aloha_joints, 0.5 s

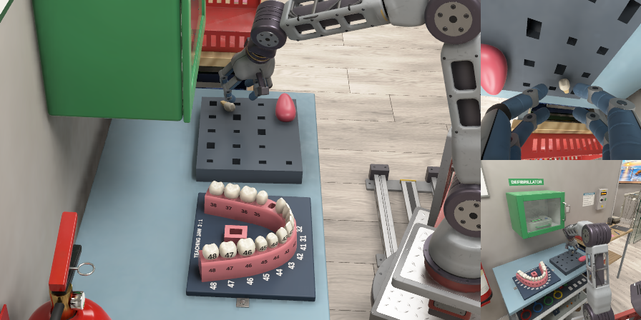R joints 89 11 103 -24 46 -28, 257 -573 116, -28 -37 -88, 70 -71 8, 33, tips 18 -24 147, 18 24 147, -18 24 147, -18 -24 147. Torso joints 166. Base. Camera 1702 52 1100, -73 -31 -60, -41 91 3
[1.549, 0.190, 1.802, -0.420, 0.799, -0.488, 0.26, 0.018, -0.024, 0.147, 0.018, 0.024, 0.147, -0.018, 0.024, 0.147, -0.018, -0.024, 0.147, 0.166, 0.000, 0.000, 0.000]

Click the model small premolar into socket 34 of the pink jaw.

[1.520, 0.204, 1.959, -0.903, 0.542, -0.228, 0.28, 0.018, -0.025, 0.147, 0.018, 0.026, 0.147, -0.018, 0.026, 0.147, -0.018, -0.024, 0.147, 0.166, 0.000, 0.000, 0.000]
